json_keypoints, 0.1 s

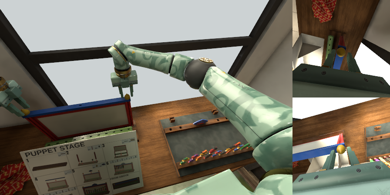R 538 -61 304, 0 0 -100, -9 -100 0, 37. L 580 396 303, -1 -1 -100, 100 -8 0, 37. Base. Camera 106 -25 688, 69 -22 -69, -31 -95 0
{"right": {"points": [537.8, -61.9, 424.3, 540.3, -32.9, 304.4, 535.2, -89.8, 304.2]}, "left": {"points": [580.6, 397.2, 422.7, 608.3, 393.4, 302.5, 551.7, 397.9, 302.8]}, "base": [0.0, 0.0, 0.000]}

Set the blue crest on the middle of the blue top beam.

{"right": {"points": [532.8, -79.6, 455.8, 533.7, -50.5, 335.9, 531.5, -107.6, 335.7]}, "left": {"points": [575.8, 380.4, 454.0, 603.5, 377.1, 333.9, 546.8, 380.6, 334.1]}}
